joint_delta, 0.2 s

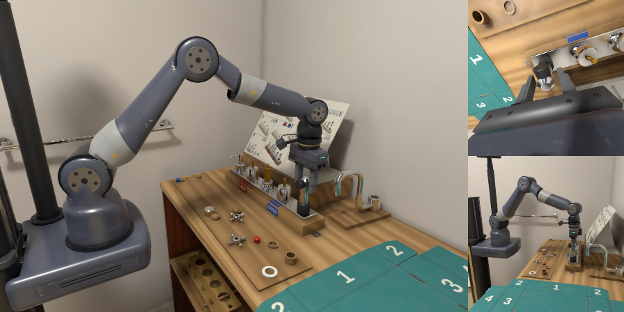R joints 15 51 57 0 71 -15, 617 -147 136, 0 0 -100, 0 100 0, 46. Torso joints 550. Base. Camera 51 -730 510, 46 82 -34, 87 -49 -1

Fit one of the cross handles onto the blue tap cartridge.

R499499499500503501500 B500500500
